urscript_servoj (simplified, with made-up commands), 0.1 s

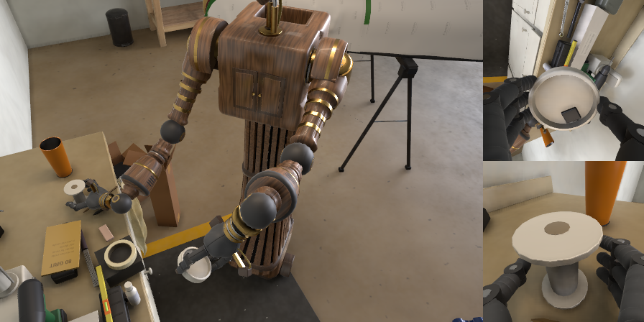R joints 22 14 51 117 80 13, 502 -609 47, -5 -96 -27, -100 5 0, 85, tips 0 -52 145, 23 50 147, 0 51 147, -23 51 147. L joints 66 -4 50 -150 95 -20, 759 72 376, 29 -54 -79, 76 -38 53, 79, tips 0 49 145, 23 -40 146, 0 -47 146, -23 -42 147. Torso joints 921. Camera 1135 326 1165, -66 -25 -70, -36 93 1
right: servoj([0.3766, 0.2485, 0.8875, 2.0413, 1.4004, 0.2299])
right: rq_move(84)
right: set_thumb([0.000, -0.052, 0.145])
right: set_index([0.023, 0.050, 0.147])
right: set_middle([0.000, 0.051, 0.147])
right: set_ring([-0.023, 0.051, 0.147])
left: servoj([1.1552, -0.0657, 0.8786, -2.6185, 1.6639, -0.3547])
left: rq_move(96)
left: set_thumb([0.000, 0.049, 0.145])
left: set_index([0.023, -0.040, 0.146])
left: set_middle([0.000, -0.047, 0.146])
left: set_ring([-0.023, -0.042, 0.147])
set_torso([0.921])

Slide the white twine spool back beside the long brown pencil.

right: servoj([0.3647, 0.2216, 0.9239, 2.0219, 1.4279, 0.2149])
right: rq_move(48)
right: set_thumb([0.000, -0.061, 0.145])
right: set_index([0.023, 0.059, 0.147])
right: set_middle([0.000, 0.059, 0.147])
right: set_ring([-0.023, 0.058, 0.147])
left: servoj([1.1557, -0.0648, 0.8800, -2.6174, 1.6643, -0.3537])
left: rq_move(127)
left: set_thumb([0.000, -0.003, 0.129])
left: set_index([0.023, -0.011, 0.139])
left: set_middle([0.000, -0.017, 0.143])
left: set_ring([-0.023, -0.012, 0.140])
